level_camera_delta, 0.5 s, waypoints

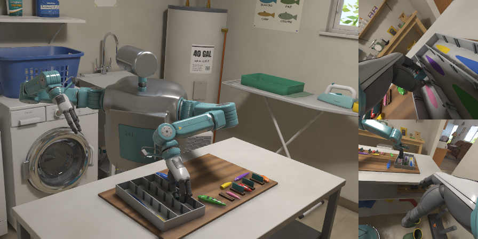R -379 523 1462, 45 88 13, 27 0 -96, 96, tips 15 -12 123, 21 106 124, 4 106 125. L 45 641 1126, 7 100 -6, -60 9 79, 14, tips 16 -36 123, 23 -65 125, 6 -64 125. Base. Camera 674, 2 31 95, 100 -7 0

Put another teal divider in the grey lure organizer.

L502499497500500500504t499505501i500502500m501501501 B500500500
